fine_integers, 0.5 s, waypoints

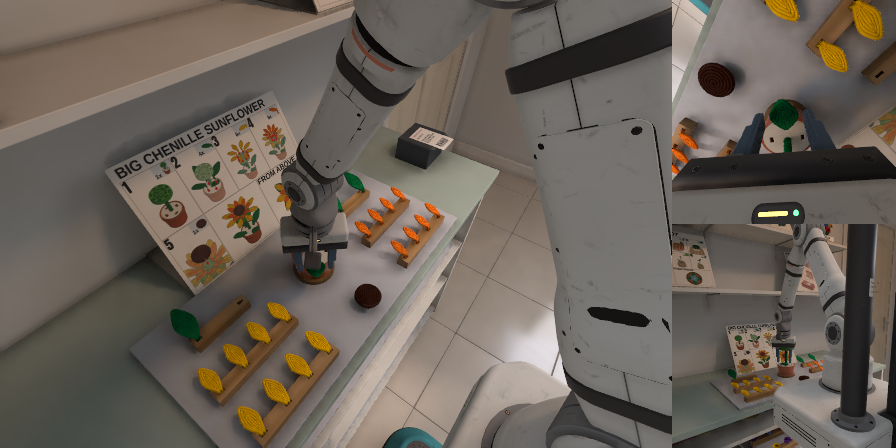R 506 -83 113, 8 -8 -99, 70 72 0, 49. Base. Camera 218 222 644, 43 -55 -71, -78 -63 2
50649,-8349,11349,11431,28134,-654,4853,0,0,0

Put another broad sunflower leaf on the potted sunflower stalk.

51990,-3070,12935,15086,26380,-992,4853,31,0,1
